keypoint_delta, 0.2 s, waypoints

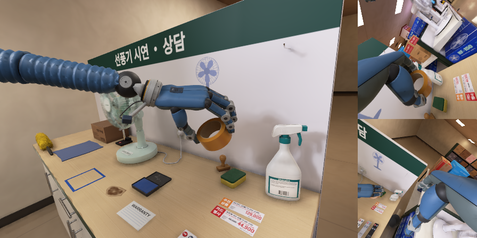R 219 -272 267, 0 100 0, 69 0 73, 154, tips 26 -17 196, 37 167 199, 7 168 200, -22 168 194. L 94 190 556, 48 82 30, -87 39 31, 97, tips 26 -14 198, 37 -136 200, 7 -138 200, -22 -132 194. Camera 452, -2 24 97, 100 9 0

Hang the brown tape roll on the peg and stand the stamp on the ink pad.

R501500500 L512476478540484511505476522t500483500i500509500m500508499r500500500
